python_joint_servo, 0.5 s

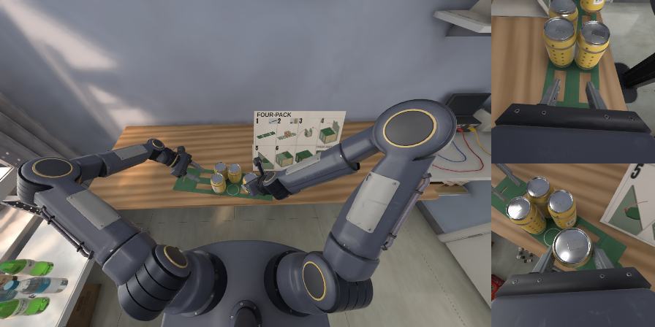R joints -3 36 23 134 49 -27 109, 409 -23 100, 51 34 -79, 55 -84 0, 64. L joints 47 53 39 87 -10 61 72, 479 221 59, -8 -70 -71, -99 12 0, 48. Torso joints 572. Base. Head 0 53. Camera 47 1 718, 60 0 -80, 0 -100 0
right.servo_j([-0.057, 0.623, 0.401, 2.338, 0.848, -0.476, 1.901])
right.gripper.move(0.064)
left.servo_j([0.823, 0.930, 0.681, 1.519, -0.168, 1.058, 1.258])
left.gripper.move(0.048)
torso.move(0.572)
base.move(0.000, 0.000, 0.000)
head.move(0.000, 0.923)

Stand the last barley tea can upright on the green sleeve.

right.servo_j([-0.168, 0.806, 0.452, 2.261, 0.824, -0.591, 1.938])
right.gripper.move(0.055)
left.servo_j([0.824, 0.929, 0.682, 1.520, -0.168, 1.058, 1.258])
